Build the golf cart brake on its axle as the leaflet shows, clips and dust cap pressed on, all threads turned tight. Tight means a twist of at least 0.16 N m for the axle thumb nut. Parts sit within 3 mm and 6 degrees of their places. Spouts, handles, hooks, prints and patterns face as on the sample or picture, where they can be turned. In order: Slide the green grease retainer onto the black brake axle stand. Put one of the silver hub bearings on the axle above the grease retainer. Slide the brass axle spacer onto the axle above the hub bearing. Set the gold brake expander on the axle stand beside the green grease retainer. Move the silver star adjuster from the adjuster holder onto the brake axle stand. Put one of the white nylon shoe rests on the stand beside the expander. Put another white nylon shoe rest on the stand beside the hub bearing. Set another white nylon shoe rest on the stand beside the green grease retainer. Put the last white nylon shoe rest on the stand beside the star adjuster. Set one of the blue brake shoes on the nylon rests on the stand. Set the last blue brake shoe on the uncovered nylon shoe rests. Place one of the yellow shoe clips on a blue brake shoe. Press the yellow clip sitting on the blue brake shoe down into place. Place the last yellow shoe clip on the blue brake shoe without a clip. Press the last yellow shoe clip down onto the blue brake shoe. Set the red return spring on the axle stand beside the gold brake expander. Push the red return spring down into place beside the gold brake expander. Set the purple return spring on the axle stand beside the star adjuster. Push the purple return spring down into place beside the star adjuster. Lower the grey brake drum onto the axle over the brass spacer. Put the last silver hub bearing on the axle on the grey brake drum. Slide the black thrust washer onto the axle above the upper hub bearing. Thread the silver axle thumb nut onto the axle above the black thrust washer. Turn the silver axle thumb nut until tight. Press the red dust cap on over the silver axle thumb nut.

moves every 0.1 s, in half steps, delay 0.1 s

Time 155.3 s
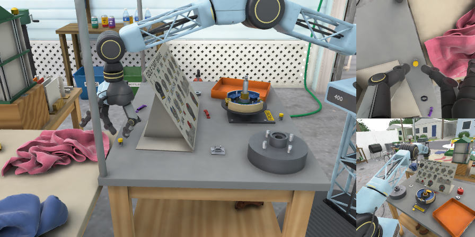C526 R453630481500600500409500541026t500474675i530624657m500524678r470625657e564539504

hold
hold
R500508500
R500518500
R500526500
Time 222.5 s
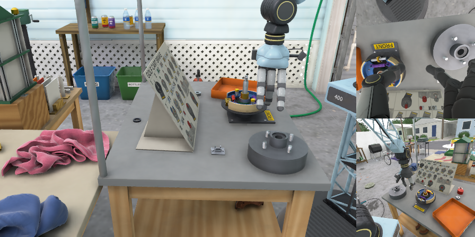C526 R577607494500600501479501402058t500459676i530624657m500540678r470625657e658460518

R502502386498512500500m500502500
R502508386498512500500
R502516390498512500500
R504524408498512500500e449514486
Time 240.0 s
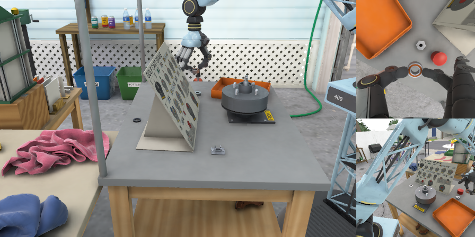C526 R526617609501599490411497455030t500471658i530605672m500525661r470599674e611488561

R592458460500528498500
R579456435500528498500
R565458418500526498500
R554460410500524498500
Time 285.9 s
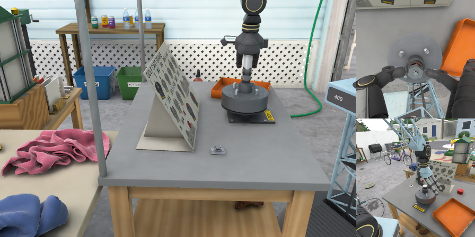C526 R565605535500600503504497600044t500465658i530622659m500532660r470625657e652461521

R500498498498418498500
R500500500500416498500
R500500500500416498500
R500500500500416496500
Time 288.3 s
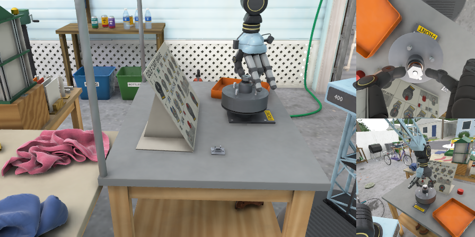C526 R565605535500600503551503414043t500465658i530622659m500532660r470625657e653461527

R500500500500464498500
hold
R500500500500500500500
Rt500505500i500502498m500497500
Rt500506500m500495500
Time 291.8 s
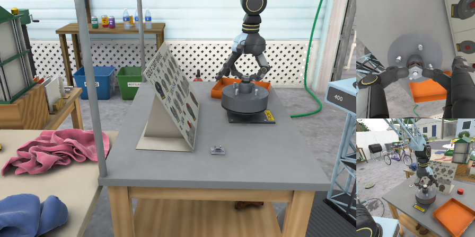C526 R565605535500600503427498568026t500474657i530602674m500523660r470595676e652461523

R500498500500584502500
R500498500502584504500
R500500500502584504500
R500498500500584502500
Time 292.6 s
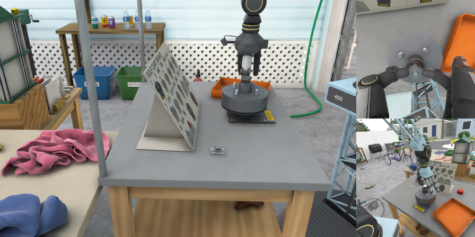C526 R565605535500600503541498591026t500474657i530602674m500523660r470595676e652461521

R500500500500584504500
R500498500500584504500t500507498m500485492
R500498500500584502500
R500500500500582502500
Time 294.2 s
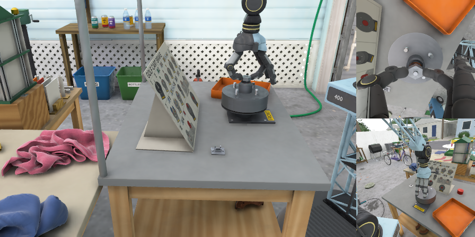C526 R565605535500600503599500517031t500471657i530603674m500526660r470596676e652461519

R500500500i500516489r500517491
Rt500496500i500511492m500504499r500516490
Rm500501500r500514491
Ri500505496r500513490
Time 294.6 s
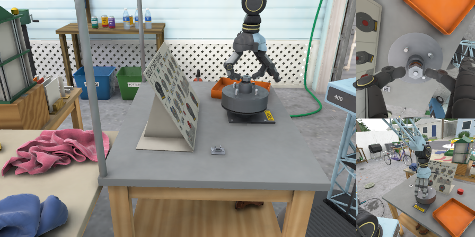C526 R565605535500600503599500517044t500465657i530615665m500532660r470614665e652461519

hold
Ri500505496
R500500500500492500500i500505496r500503498
R500500500500462498500i500505495
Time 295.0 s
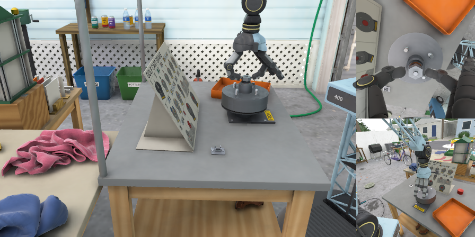C526 R565605535500600503598500519044t500465657i530620661m500532660r470624657e652461519

R500500500500432498500i500505495
R500500500500418498500i500505496
R500500500500416498500r500501499
R500500500500416498500
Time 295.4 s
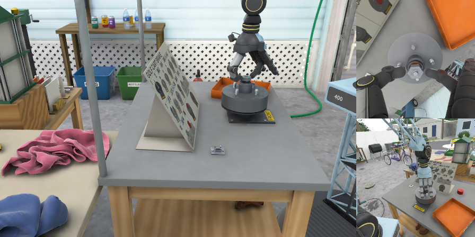C526 R565605535500600503574498568044t500465657i530623658m500532660r470623658e652461520

R500500500500416498500i500502498
R500500500500416498500r500502498
R500500500500416498500
R498500500500418498500
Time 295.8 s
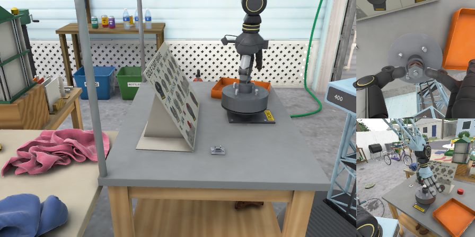C526 R565605535500600503521497598044t500465657i530625657m500532660r470623659e652461520

R500500500500418496500
R500500500500416496500
R500500500500416498500
R500498500498416498500
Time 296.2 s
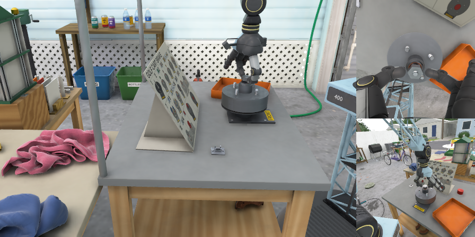C526 R565605535500600503460497592044t500465657i530625657m500532660r470623659e652461521

R500498500498416498500
R500500500500416498500e502500512
R500500500500418498500
R500500500500418498500
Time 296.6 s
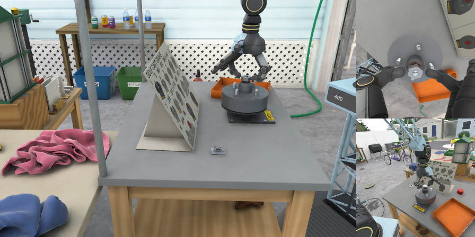C526 R565605535500600503414498552044t500465657i530625657m500532660r470623659e652461523

R500500498500416496500
R500500500500416496500
R500500500500416498500
R500500500500416498500
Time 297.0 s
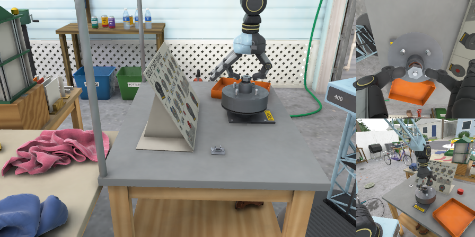C526 R565605535500600503400500492044t500465657i530625657m500532660r470623659e652461524

R502500500500416498500
R500500500500418496500
R500500500500418496500
R500500500500416498500
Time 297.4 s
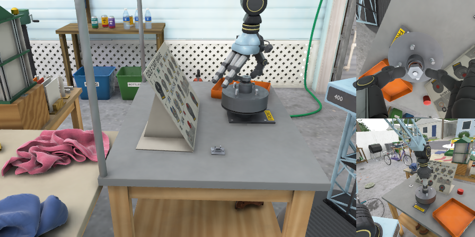C526 R565605535500600503423502436044t500465657i530625657m500532660r470623659e652461525

R502500500498416498500
R502500500498416498500
R500500500500416498500
R500500500500416498500
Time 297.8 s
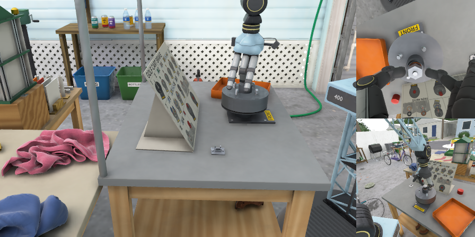C526 R565605535500600503475503403044t500465657i530625657m500532660r470623659e653461526

R500500502500416496500
R500500502500418496500
R500500500500418498500
R502498500500416498500
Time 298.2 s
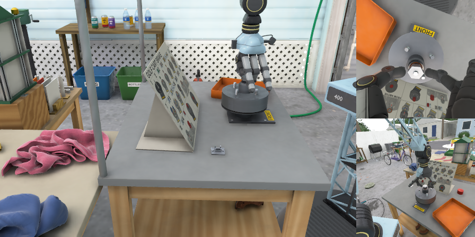C526 R565605535500600503536503407044t500465657i530625657m500532660r470623659e653461527

R500500500500428498500
R500500500500460500500
R500500500
hold
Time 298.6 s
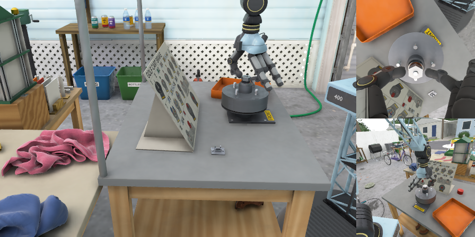C526 R565605535500600503565503424044t500465657i530625657m500532660r470623659e653461527

Rt500504500m500497500r500502498
Rt500507500m500495500
hold
Rm500495500
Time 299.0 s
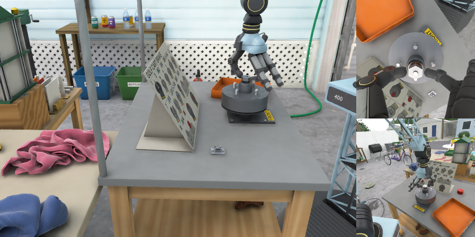C526 R565605535500600503564503423035t500470657i530625657m500528660r470622659e653461527

Rt500503500m500495500
Rm500495500
Rt500503500m500495500
Rt500500499i500499501m500497498r500502498
Rt500503498i500494505m500492496r500499501
Rt500507496i500493506m500487493r500495504
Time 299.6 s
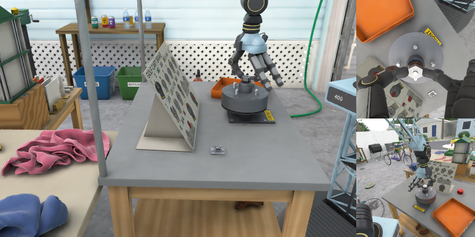C526 R565605535500600503564503423029t500472658i530625657m500524660r470621660e653461527

R500500500500512500500i500493506m500487494r500492506
R500498500500544500500t500508497i500492506m500486494r500491507
R500498500500572502500t500508497i500492506r500492506
R500498500500584502500i500492506r500492505
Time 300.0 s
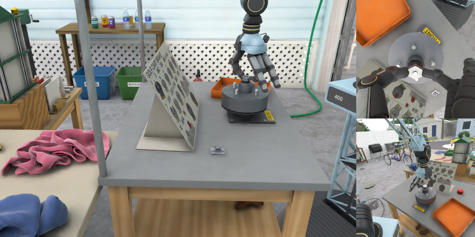C526 R565605535500600503547503412026t500473657i530616664m500523659r470614666e653461527

R500498500500586502500i500492505m500486494r500495503
R498500500500584502500i500492505r500496502
R500500500500584504500t500508497i500492505r500494503
R500500500500584504500i500492505
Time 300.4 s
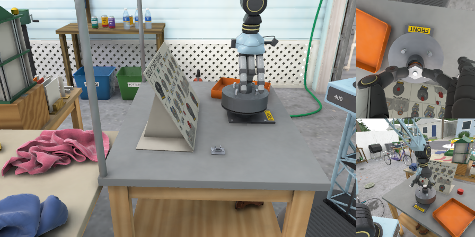C526 R565605535500600503486503401026t500473657i530606671m500523659r470606671e653461526

R500500500500584502500r500493503
R500500500500584502500i500496502r500494503
R500500500500584502500r500494503
R500498500500584502500e500500502
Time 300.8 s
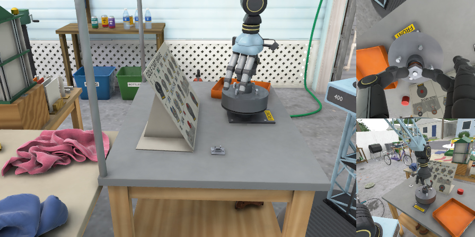C526 R565605535500600503431502427026t500473657i530599675m500523659r470599674e652461524

R500500500500584502500i500499500r500497501
R500500500500584502500
R500500500500584502500i500498501
R500500500500584504500i500497501
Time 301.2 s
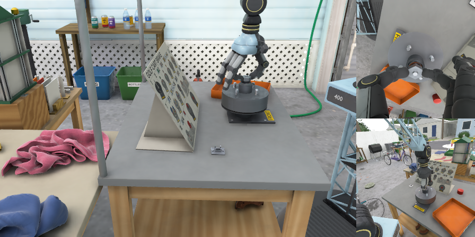C526 R565606535500600503402501481026t500473657i530598675m500523660r470595676e652461524

R500498500502584504500
R500500500500584502500
R500500500500584502500
R500498500500584502500
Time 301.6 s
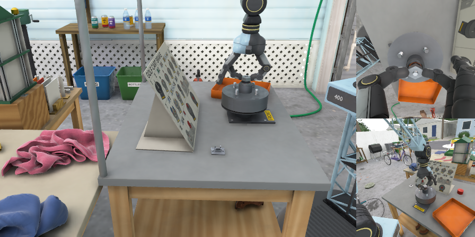C526 R565606535500600503409499541026t500473657i530595676m500523660r470595676e652461523

R500500500502584504500
R500500500502584504500
R500498500500584502500
R500500500500584502500
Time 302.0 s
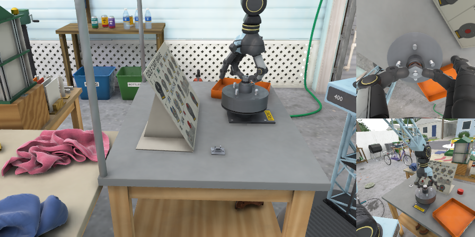C526 R565606535500600503450497587026t500474657i530595676m500523660r470595676e652461522

R500500500500584502500
R500500500502584504500
R500500500502584502500
R500498500500584502500
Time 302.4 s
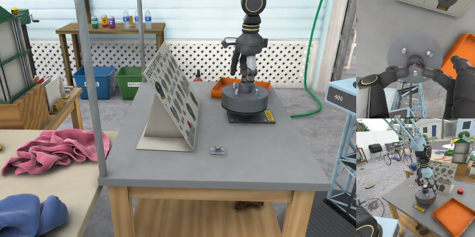C526 R565606535500600503510497599026t500474657i530595676m500523660r470595676e652461521

R500500500500584502500
R500500500502584502500
R500500500502584502500
R500500500500584502500
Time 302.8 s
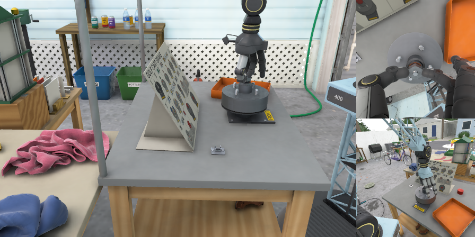C526 R565606535500600503566498575026t500474657i530595676m500523660r470595676e651461519

R500498500500584504500e502500502
R500500500500584502500
R500500500500564502500
R500500500500532500500
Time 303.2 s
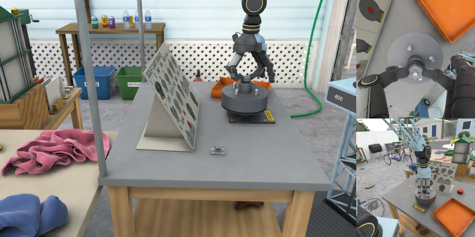C526 R565606535500600503597499524026t500474657i530595676m500523660r470595676e652461519

hold
hold
Rt500506498m500488494
Rt500502499m500496498
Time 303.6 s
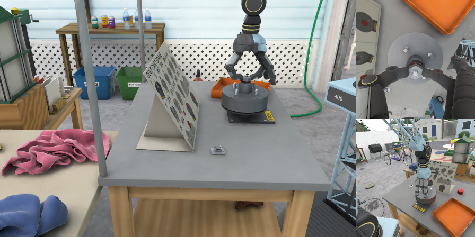C526 R565606535500600503599499517028t500473657i530595676m500524660r470595676e651461519

Rt500499500m500500501
Rm500501500
Rt500499500
Rt500499500m500501500
R500500500t500497500m500503500
Rt500492501i500510495m500508499r500510495
Rt500491500i500517491r500517491
Rt500495501i500517490m500505500r500517491
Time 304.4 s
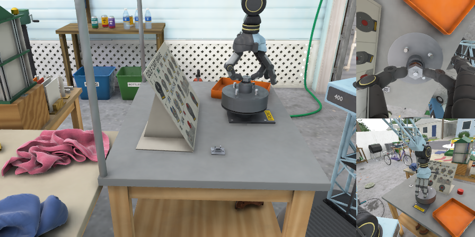C526 R565606535500600503599499517041t500467658i530603672m500531660r470602672e652461519

Rt500499500i500516489r500516489
Ri500514489r500514489
R500500500500494500500i500511491r500512491
R500500500500466500500i500507494m500499500
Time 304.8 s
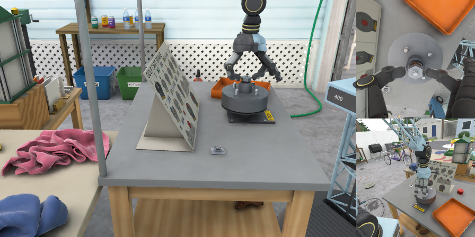C526 R565606535500600503598499519044t500465657i530620660m500533660r470621660e652461519

R500500500500436498500i500504497r500504497
R500500500500418498500
R498500500500416498500
R500500500500416498500
